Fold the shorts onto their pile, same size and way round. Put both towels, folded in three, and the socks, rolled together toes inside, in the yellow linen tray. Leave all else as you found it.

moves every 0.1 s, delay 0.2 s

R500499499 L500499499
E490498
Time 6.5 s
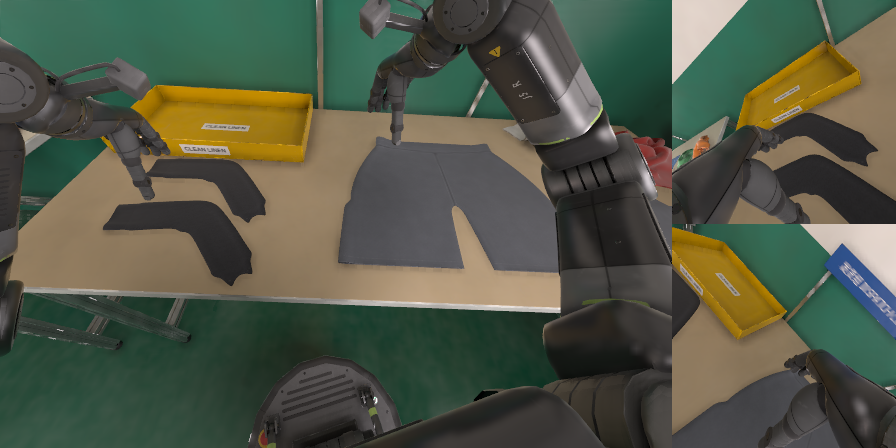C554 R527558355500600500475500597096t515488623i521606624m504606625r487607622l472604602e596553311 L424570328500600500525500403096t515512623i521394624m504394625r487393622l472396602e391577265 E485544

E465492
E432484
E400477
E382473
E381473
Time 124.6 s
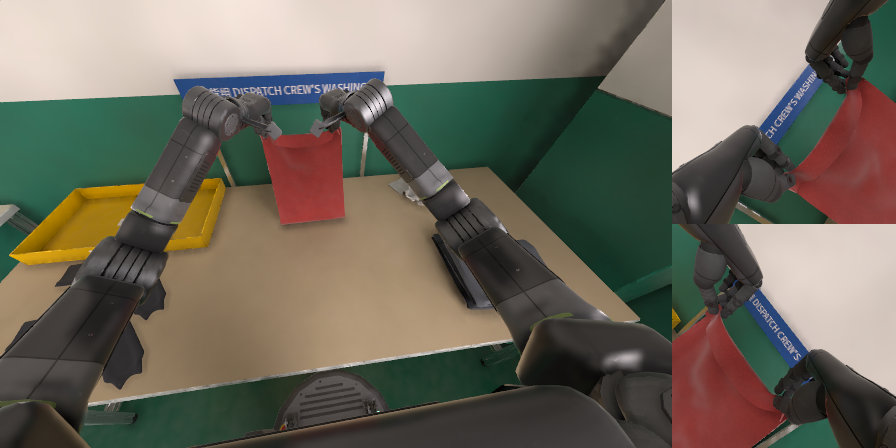C548 R497574404493585552451452573000t515538624i520554627m504552625r487547622l473549609e564583319 L453574399493585552472548417000t515465625i522450626m502451626r487453622l472451610e414584297 E492548

R503523476494500499500 L504523476494500499500
R503523475495500499500 L503524476494500500500
R504523475495500499500 L504523475495500500500
R504522475495500499500 L504522474495500500500
R504522474494500500500 L504522474495500499500
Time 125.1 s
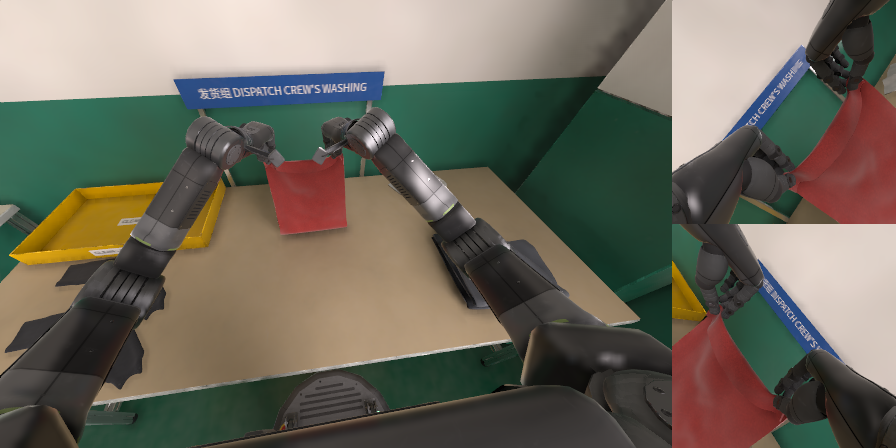C548 R498586393494589545450458576000t515538624i520554627m504552625r487547622l473549609e570592314 L455586388494589545473542413000t515465625i522450626m502451625r487453622l472451610e410592291 E492548

R503522474495500499500 L503521474495500499500
R503519476495500499500 L503519476495500499500
R502516479496500499500 L503517479495500500500m503510495
R503512484497500500500 L503513484496501500500
R502509488498500500500 L502508488
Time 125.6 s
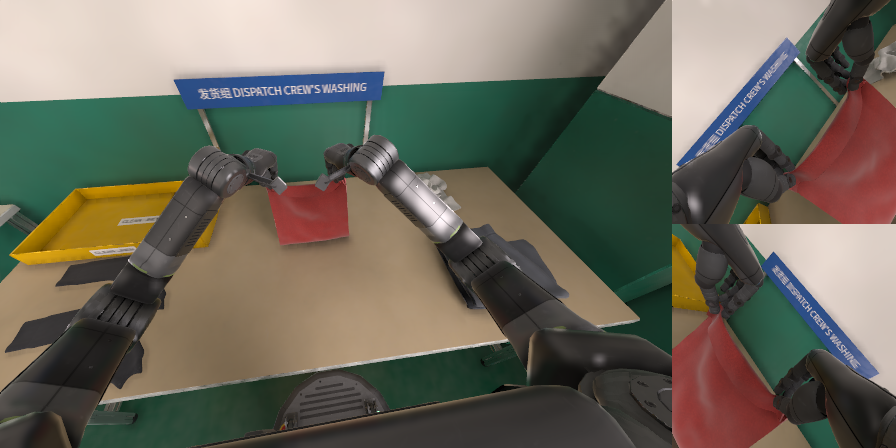C548 R500598381495593537450465579000t515538624i520554627m504552625r487547622l473549609e574599309 L456597375495592538474535410000t515465625i522450626m502451625r487453622l472451610e407600284 E492548

L501504493
R500501497499500499500
R500499499 L500499499499500500500
hold
hold
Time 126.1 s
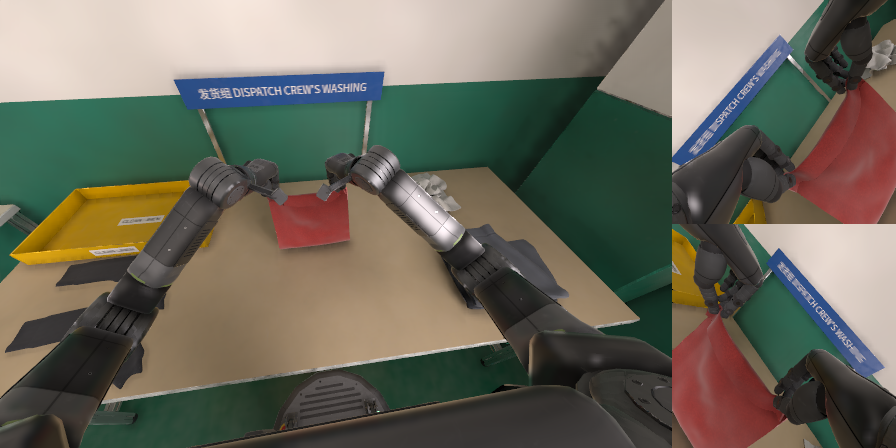C548 R501602376496594534450469581000t515538624i520554627m504552625r487547622l473549609e576602306 L457602370495594535473532409000t515465625i522450626m502451625r487453622l472451610e406602281 E492548

hold
hold
R500499500 L500498500
hold
L500499500
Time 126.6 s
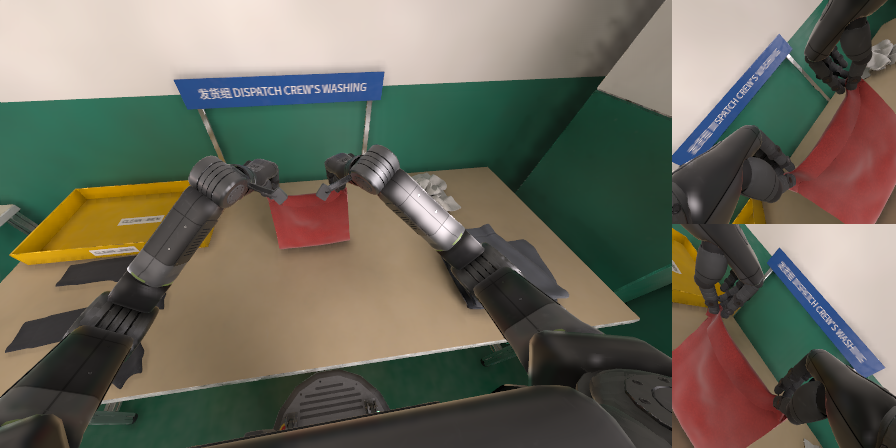C548 R501602376496594534450469581000t515538624i520554627m504552625r487547622l473549609e576602306 L457602370495594534473531409000t515465625i522450626m502451625r487453622l472451610e406602281 E492548

hold
hold
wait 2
B492500500
B477500500
B461500500
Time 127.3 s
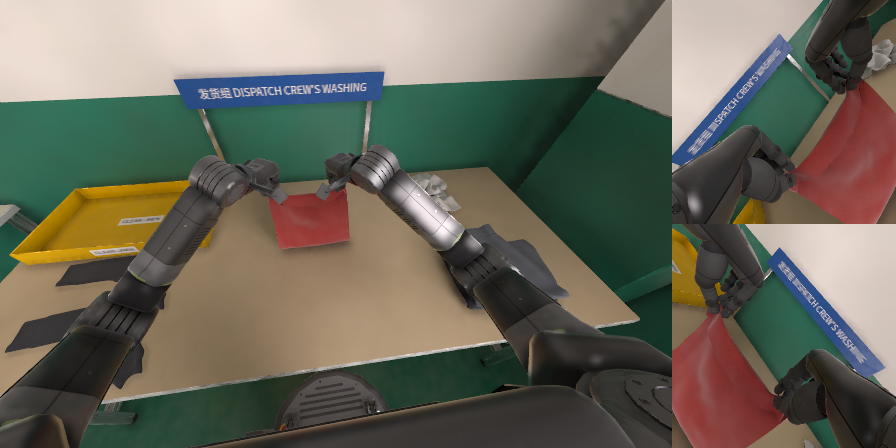C548 R501602376496594534450469580000t515538624i520554627m504552625r487547622l473549609e576601306 L457602370495594534473531409000t515465625i522450626m502451625r487453622l472451610e406602281 E492548

B450500500
B445500500
B447500500
B456500500
B472500500
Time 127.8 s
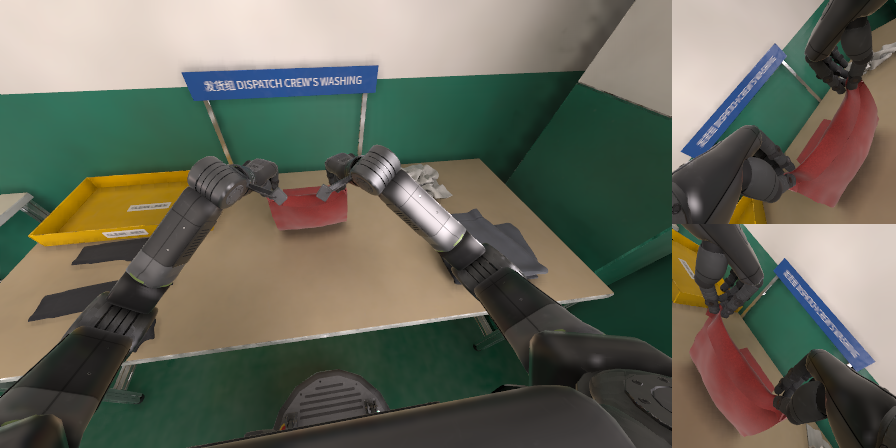C548 R501601375496594534450468580000t515538624i520554627m504552625r487547622l473549609e575602310 L457601370495594534473532409000t515465625i522450626m502451625r487453622l472451610e405602284 E492548

hold
hold
hold
hold
hold
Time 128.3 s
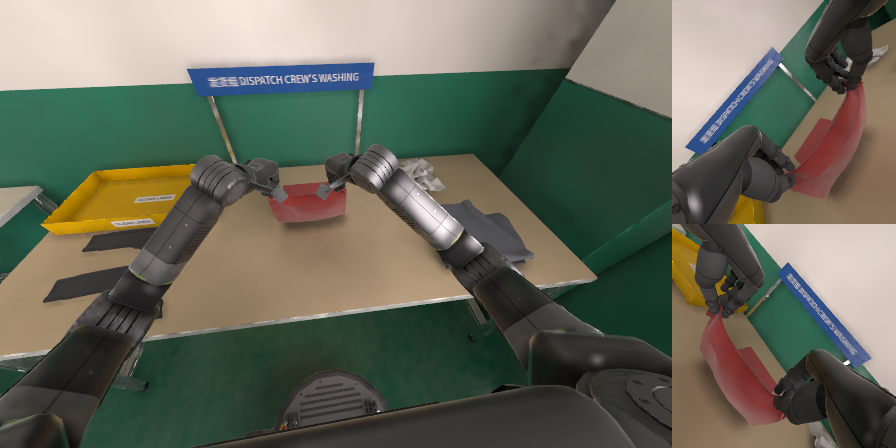C548 R500602377496594534450469581000t515538624i520554627m504552625r487547622l473549609e575601307 L457602371495594534473531409000t515465625i522450626m502451625r487453622l472451610e406602282 E492548

hold
hold
hold
hold
hold
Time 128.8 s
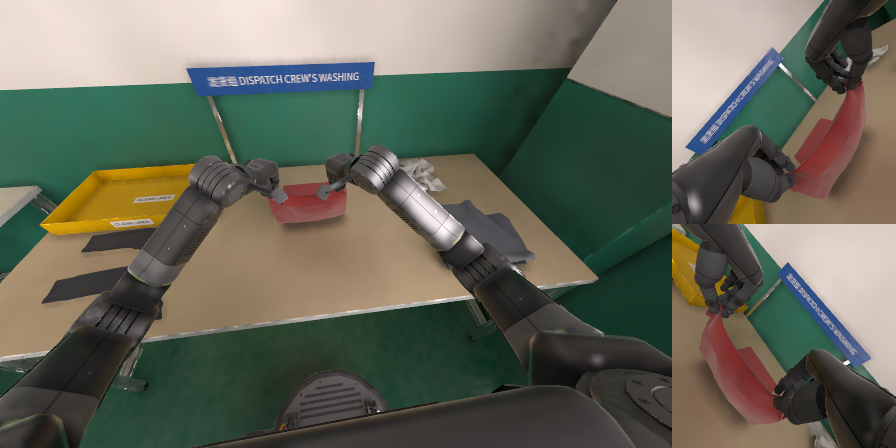C548 R501602376496594534450468580000t515538624i520554627m504552625r487547622l473549609e576602307 L457602370495594534473532409000t515465625i522450626m502451625r487453622l472451610e406602282 E492548

hold
hold
hold
hold
hold
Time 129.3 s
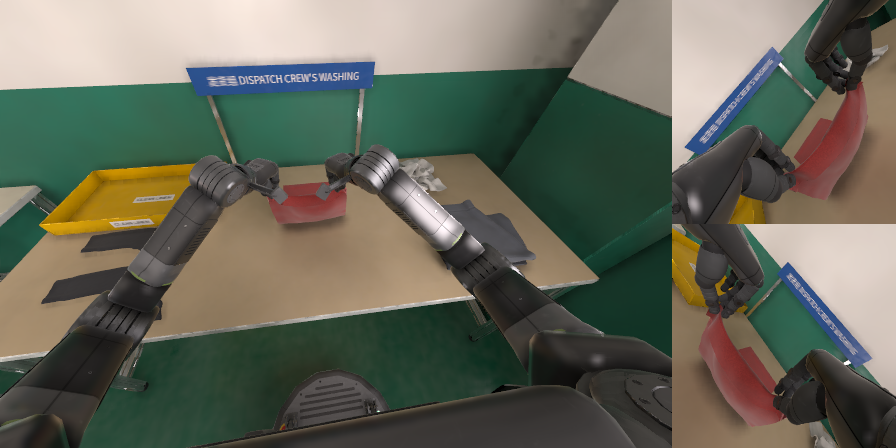C548 R501602376496594534450469580000t515538624i520554627m504552625r487547622l473549609e576601307 L457602370495594534473531409000t515465625i522450626m502451625r487453622l472451610e406602281 E492548

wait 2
R501504495499500500500 L501504495499500500500
R501511490498500500500 L501511490498500500500
R502518484496500499500 L502519484496500499500
R503523480495500499500 L503523479495500499500
R503525477495500499500 L503525477495500499500
R503526477495500499500 L503526477495500499500t504464483
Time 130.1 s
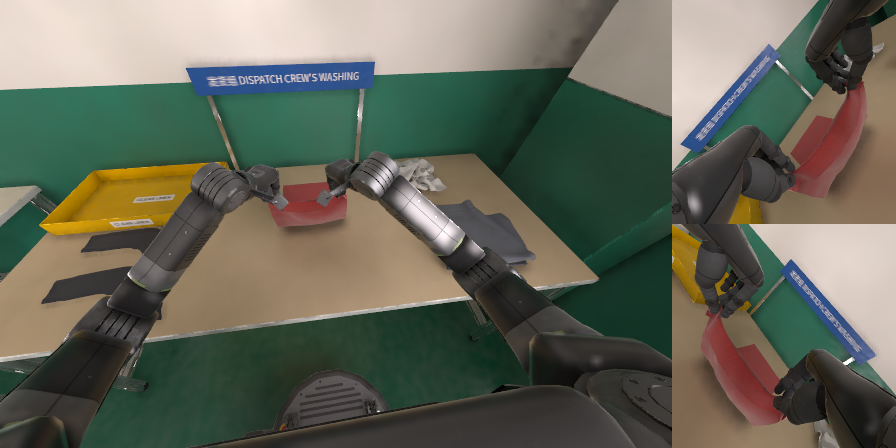C548 R501606373496595531449471581000t515538624i520554627m504552625r487547622l473549609e577604304 L457606367495595531473529408000t515465625i522450626m502451625r487453622l472451610e406604279 E492548

R503525477494500500500 L503526477494500499500
R503526477494500500500 L504526477494500500500
R503526477494500499500 L504526477494500500500
R503525477495500499500 L503525477494500499500
R504525477495500499500 L503525476495500499500
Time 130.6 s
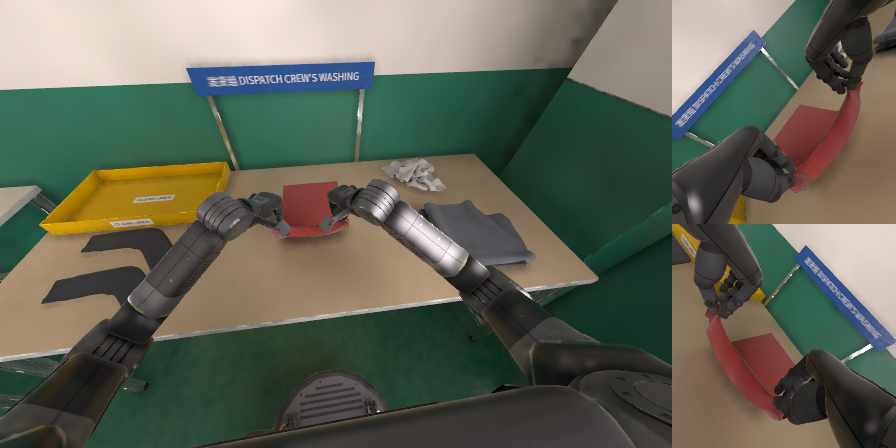C548 R502620361497597522449479584000t515538624i520554627m504552625r487547622l473549609e580610297 L459620356497597522473520406000t515465625i522450626m502451625r487453622l472451610e404610271 E492548

R504525476494500499500 L503525476495500499500
R503524476494500499500 L503524476494500499500
R503524476494500499500 L503524476493500499500
R503525476494500499500 L504524475494500499500
R503524476493500499500 L504524476494500500500
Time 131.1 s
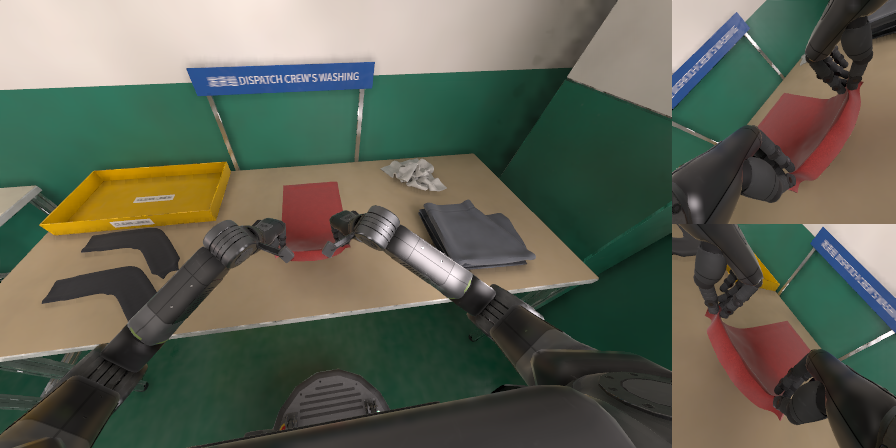C548 R504632351498599513449488585000t515538624i520554627m504551625r487547622l473549609e584615290 L461632345498599514474513404000t515465625i522450626m502451625r487453622l472451610e403615262 E492548

R503521478494500499500 L503522478494500500500
R503518480495500500500 L503519480495500500500
R503514485496500500500 L502514485496500499500
R502510489 L502509489
L500504495
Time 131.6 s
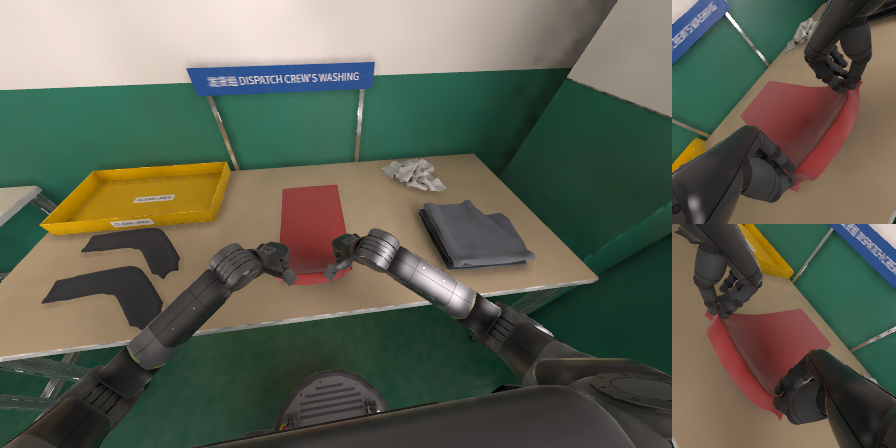C548 R506645338500600502449498586000t515538624i520554627m504551625r487547622l473549609e586619282 L462645332499600502474502404000t515465625i522450626m502451625r487453622l472451610e402619254 E492548

R500501498 L500501498499500500500
hold
hold
hold
hold
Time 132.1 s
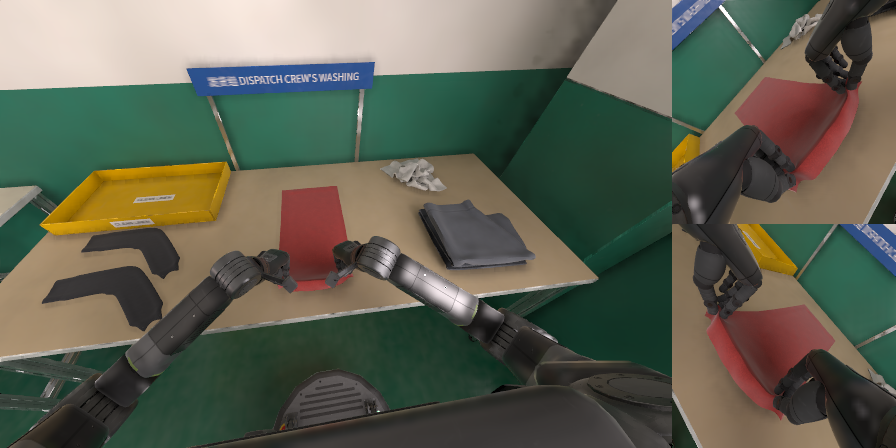C548 R506648335500600501449499586000t515538624i520554627m504551625r487547622l473549609e587620280 L463648329500600500474500403000t515465625i522450626m502451625r487453622l472451610e402619252 E492548

R500500500
L500500500
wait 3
R500502501 L500502501
R500506503 L500506503
R499510504 L500510505
R499513506e500499502 L500513506
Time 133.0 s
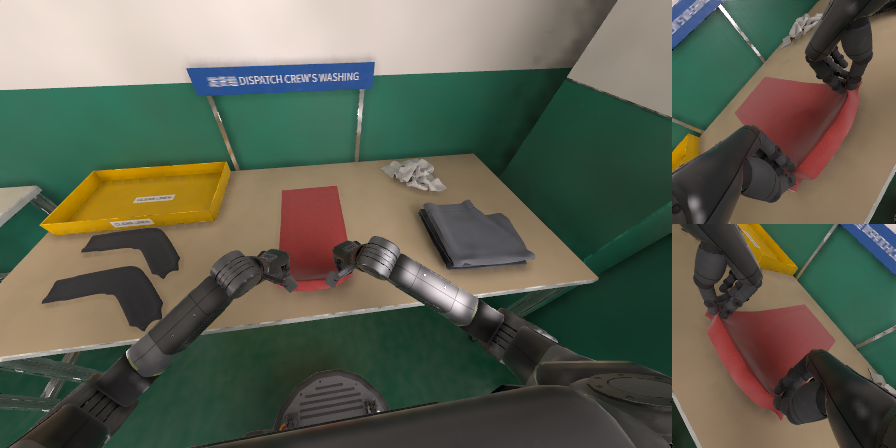C548 R506648336500600500449499586000t515538624i520554627m504551625r487547622l473549609e587620280 L463648330500600500474500403000t515465625i522450626m502451625r487453622l472451610e402619252 E492548

R499515506499499500500e499499502 L499514506
R500514507 L499514506501500500500
R499513506 L499513506
R499511505 L499512505
R499508503 L500508504
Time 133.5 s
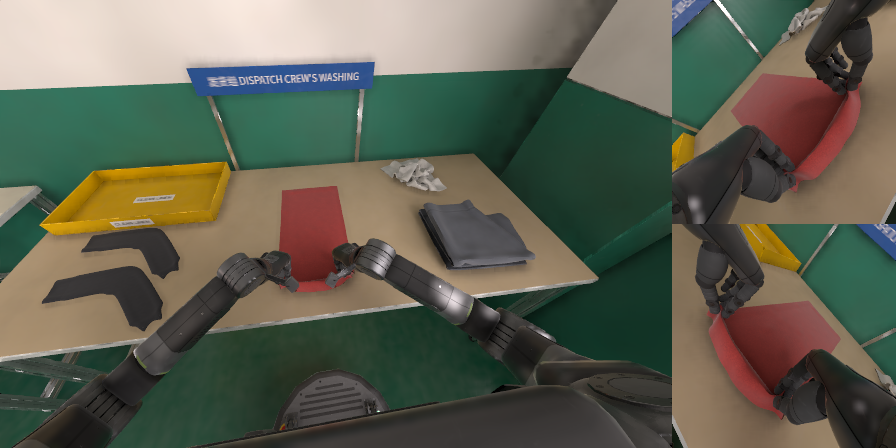C548 R506655338500600499448501586000t515538624i520554627m504551625r487547622l473549609e587620280 L462655333500600500474500403000t515465625i522450625m502451625r487453622l472451610e403620252 E492548

R500505502 L500505502
R500503501 L500503501
hold
hold
hold
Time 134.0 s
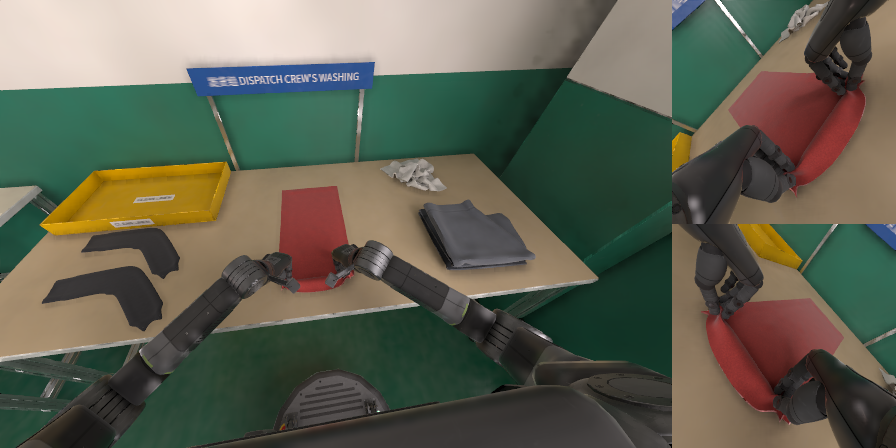C548 R505659340500600499448500586000t515538624i520554627m504551625r487547622l473549609e586621280 L462659334500600500474501403000t515465625i522450625m502451625r487453622l472451610e404621252 E492548

hold
R501500499t504532484i499478490m501493496l499500500 L500500499t504466484i497519491r500499500
R501500498t502517492i500491496m500503499r499508501l497508502 L500500498t502480492i499506497m502499499r499493501l499493501
R501500498t500492499i501512500m500518501r498525501l497523502 L499500497t500507499i500484501m501477503r498475502l498478502
R501500497t499474501i500522500m499529501r498532500l500531500 L499500496t500522500i500469501m501469502r499469501l500470500
R501499497t499470501i500526499m500526500r501523500 L499499497t500527500i499474500m501471500r500474499
R501499497i500520498m500515499r502510499 L500499497t500522500i499483499m502486497r502487498
